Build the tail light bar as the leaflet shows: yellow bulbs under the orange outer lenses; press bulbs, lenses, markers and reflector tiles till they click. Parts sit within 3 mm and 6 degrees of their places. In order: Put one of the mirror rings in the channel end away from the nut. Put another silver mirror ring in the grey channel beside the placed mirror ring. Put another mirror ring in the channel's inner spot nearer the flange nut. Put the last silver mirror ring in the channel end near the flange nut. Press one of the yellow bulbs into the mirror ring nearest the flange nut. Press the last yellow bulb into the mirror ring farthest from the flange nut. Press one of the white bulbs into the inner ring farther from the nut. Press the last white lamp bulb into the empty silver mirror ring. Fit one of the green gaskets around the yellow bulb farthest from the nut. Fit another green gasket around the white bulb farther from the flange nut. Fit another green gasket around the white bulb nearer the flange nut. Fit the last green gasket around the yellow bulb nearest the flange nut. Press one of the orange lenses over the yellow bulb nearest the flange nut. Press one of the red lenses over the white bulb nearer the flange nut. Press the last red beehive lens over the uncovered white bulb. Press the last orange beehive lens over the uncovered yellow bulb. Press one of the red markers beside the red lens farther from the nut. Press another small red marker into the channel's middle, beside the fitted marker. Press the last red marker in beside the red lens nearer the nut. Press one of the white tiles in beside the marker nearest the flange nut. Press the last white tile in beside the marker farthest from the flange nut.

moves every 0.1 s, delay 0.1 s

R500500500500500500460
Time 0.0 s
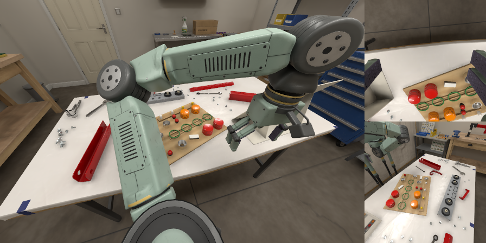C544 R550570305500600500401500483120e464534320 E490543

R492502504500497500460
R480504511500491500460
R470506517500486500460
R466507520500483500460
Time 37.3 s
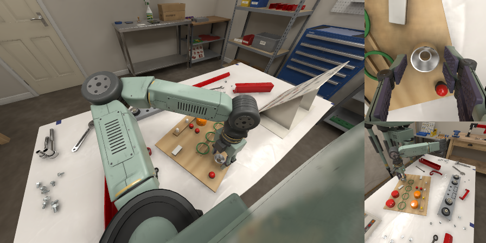C548 R537613306500600500553500415055e448548321 E471548

R500500500
hold
R500500500500500500460
R500500500500500500460
R500500500500500500460
R500500500500500500460
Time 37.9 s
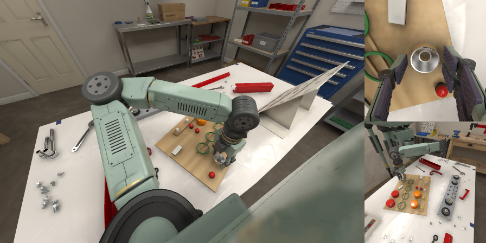C548 R537613306500600500553500415050e448549321 E471548

R500500500500500500460
R500500500500500500490
R500500500500500500490
R500500500500500500490
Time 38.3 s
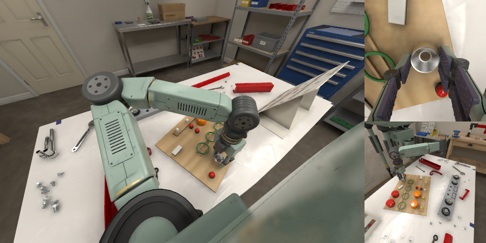C548 R537613306500600500553500415041e448549321 E471548

R500498500
R500488500
R499476502
R497465507
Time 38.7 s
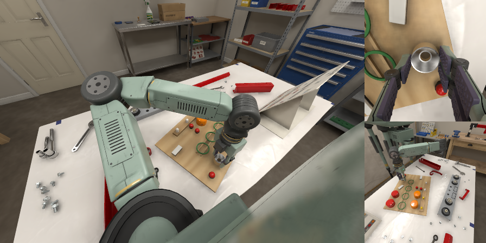C548 R537611306500600500553500415041e448548321 E471548

R495460514e494492493
R490469528
R485484542
R482495549
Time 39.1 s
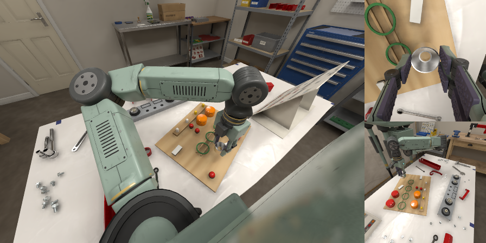C548 R535596313500600500553500415041e445545318 E471548

R482499550
R482500551
R481501551
R481501551
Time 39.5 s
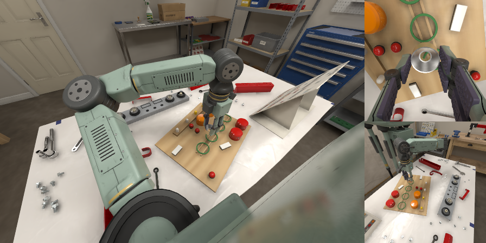C548 R527594334500600499553499415041e440549316 E471548

R481501551
R482501551
R482501550
R481501550
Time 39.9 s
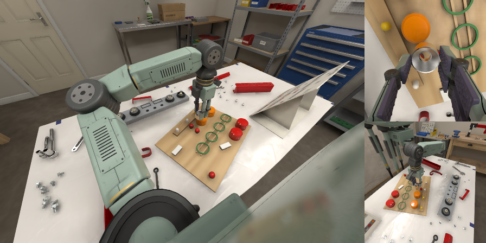C548 R519594357500600499553499415041e440552317 E471548

R482501550
R483501550e514506511
R482501552
R481502552
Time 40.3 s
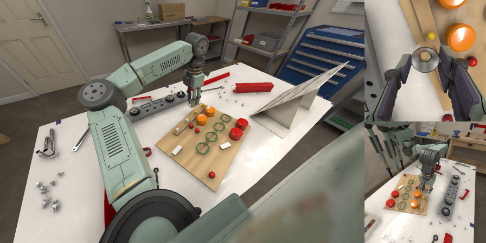C548 R511594378500600499553499415041e444554321 E471548

R482501551
R482501550
R482501550
R485505545
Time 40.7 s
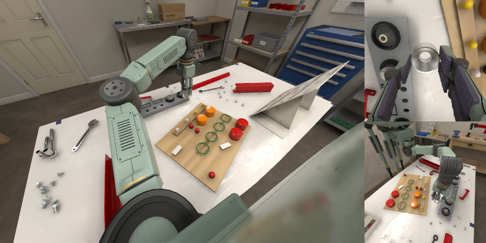C548 R502595400501600498553498415041e455555327 E471548

R488510536
R492515524
R496516513
R498511505
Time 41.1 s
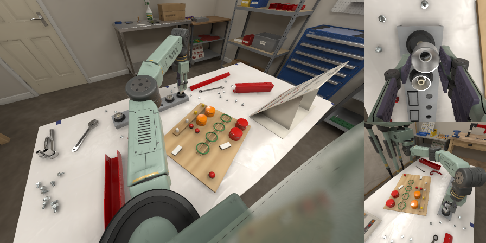C548 R497599416501600499553499415041e470557332 E471548

hold
hold
hold
hold
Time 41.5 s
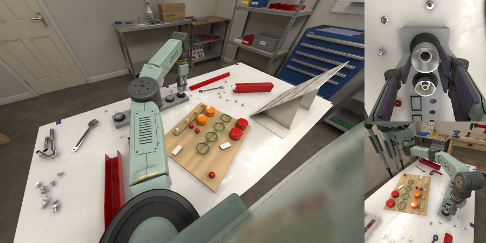C548 R496601417500600500553500415041e470558332 E471548

R501502501
R501504501
R501505500
R500505500
R500504500
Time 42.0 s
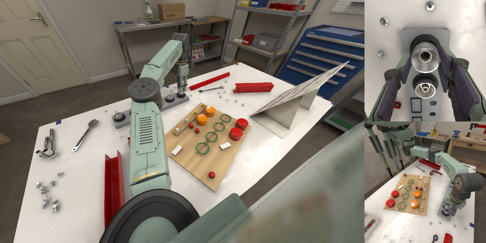C548 R496603417500600500553500415041e470559332 E471548

R500504500
R500505500
R500507500
R500508500
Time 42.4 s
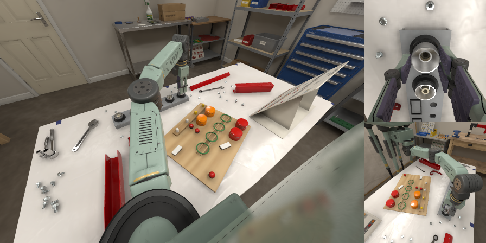C548 R496604417500600501553501415041e469559333 E471548

hold
hold
R499504499
R498502499
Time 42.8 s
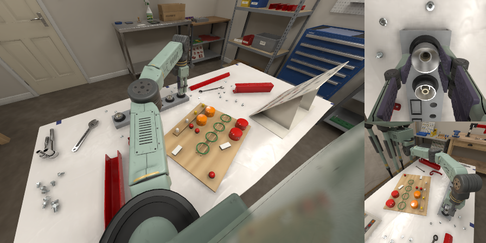C548 R496604417499600501553501415041e469559333 E471548

hold
R499498499
R499498500
hold
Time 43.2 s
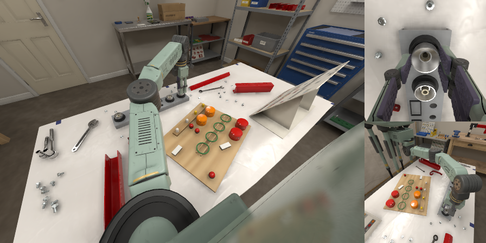C548 R496604417500600500553500415041e468559332 E471548

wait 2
R500500500
hold
R500503500
R500505500
hold
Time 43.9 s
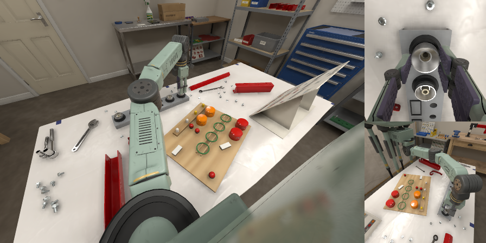C548 R496605417500600500553500415041e469560332 E471548

hold
hold
R500503500
R501506500
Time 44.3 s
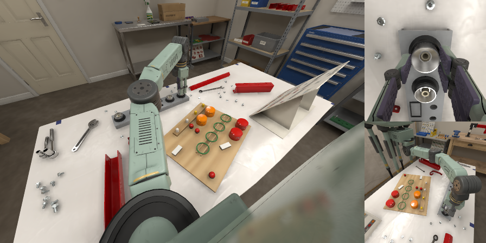C548 R496606417500600500553500415041e469560332 E471548

R501507500
R500506500
R500505500
R500504500
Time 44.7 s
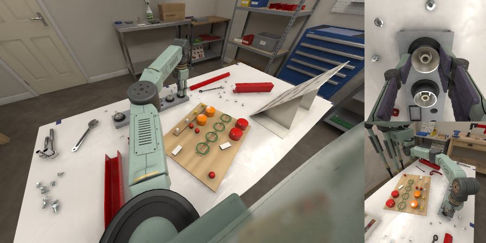C548 R496608417500600500553500415041e468561333 E471548

hold
hold
R500502500499500500514
hold
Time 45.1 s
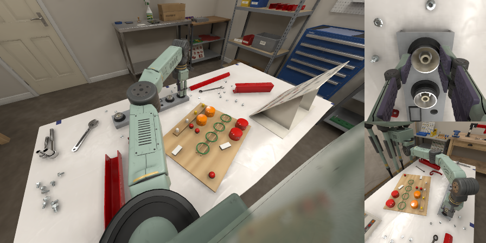C548 R496609417500600500553500415041e468562333 E471548

hold
hold
hold
hold
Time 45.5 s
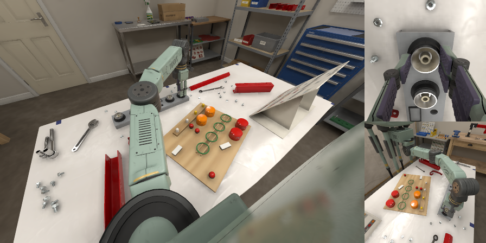C548 R496609417500600500553500415045e468562333 E471548

hold
hold
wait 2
R501490499
R503479498
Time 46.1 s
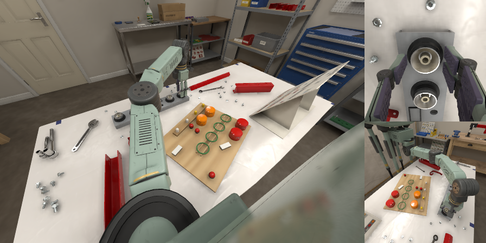C548 R496609417500600500553500415055e468562333 E471548

R513476490
R524480481
R532488474
R537496472
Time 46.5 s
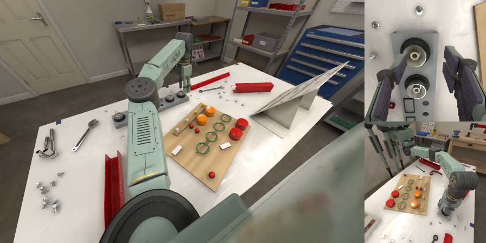C548 R502600413500600500553500415055e467557331 E471548

R539499470
R539500470
R535500473
R530500477
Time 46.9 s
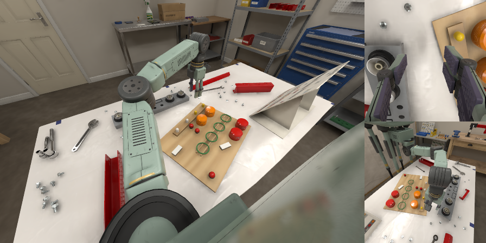C548 R518599400500600500553500415055e464556330 E471548

R523500482
R516500487
R510500493
hold
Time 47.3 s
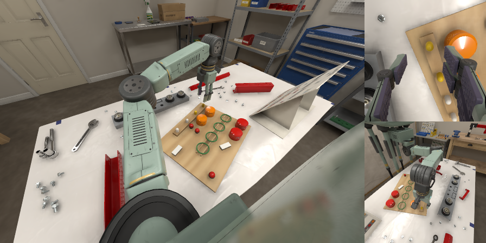C548 R529599392500600500553500415055e465556331 E471548

R500500500
hold
R500500500500500500467
R500502500
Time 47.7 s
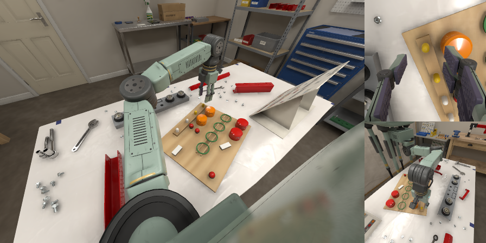C548 R530599391500600499553500415055e465556331 E471548

R500504500
R500505500
R500505500
R500510500
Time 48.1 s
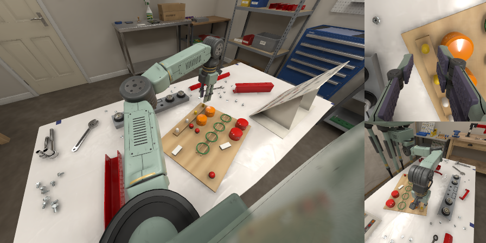C548 R530601391500600499553500415031e465556331 E471548

R500516500
R500521500
R500522499
R500519499
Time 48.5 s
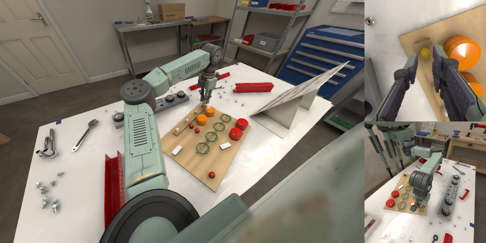C548 R530608391500600499553500415022e464559331 E471548

R500513500
R500507500
hold
hold
